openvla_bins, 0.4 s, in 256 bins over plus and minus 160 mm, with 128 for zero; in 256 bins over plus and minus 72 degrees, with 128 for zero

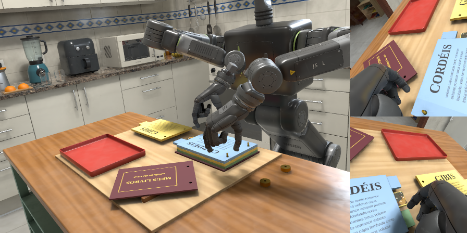R 109 23 1014, 8 100 3, -99 7 12, 34, tips 15 13 124, 15 81 125, 6 44 74, -10 41 66, -21 39 60. L 127 82 809, 12 90 41, 99 -7 -13, 35, tips 15 -12 125, 15 -81 125, 6 -43 74, -10 -41 66, -21 -40 59. Base. Camera 395, -12 -95 -29

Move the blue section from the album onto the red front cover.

128 132 129 128 128 128 91 128 128 128 128 128 128 128 128 128 128 128 128 128 128 128 128 132 129 128 128 128 93 128 128 128 128 128 128 128 128 128 128 128 128 128 128 128 128 128 128
